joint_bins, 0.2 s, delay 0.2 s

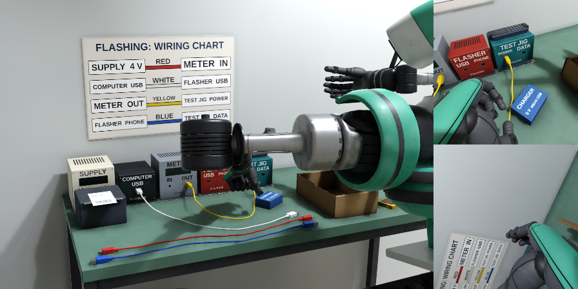R joints 117 47 -86 138 -153 74 17, 510 10 373, 61 79 10, 75 -53 -39, 96, tips 15 -12 123, 21 106 124, 4 106 125, -13 107 122, -28 104 102. L joints 119 82 -122 121 -105 31 -126, 513 228 53, -1 -47 -88, -100 1 1, 9, tips 18 -29 107, 18 -64 108, 7 -43 74, -10 -40 66, -21 -39 60. Torso joints 174. Base. Camera -670 811 527, 90 -35 -25, -37 -93 0

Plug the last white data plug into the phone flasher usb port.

127 126 127 125 128 127 128 255 128 128 128 128 128 128 128 128 128 128 128 128 128 128 128 127 126 128 125 132 126 125 26 128 128 128 128 128 128 128 128 128 128 128 128 128 128 128 128 106 115 127
